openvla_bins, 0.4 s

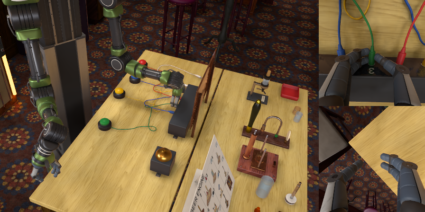R -477 300 1373, -6 76 65, 78 -37 51, 40, tips 0 -29 145, 12 28 147, -12 28 147. L 97 -12 1904, -8 75 66, 38 -58 72, 9, tips 0 13 144, 12 -13 146, -12 -12 146. Base. Camera 1277, 7 -75 -65

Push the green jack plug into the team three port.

128 128 128 128 128 128 81 128 128 128 128 128 128 128 128 128 128 128 128 128 128 128 23 128 154 143 128 105 139 128 105 139 128 128 128
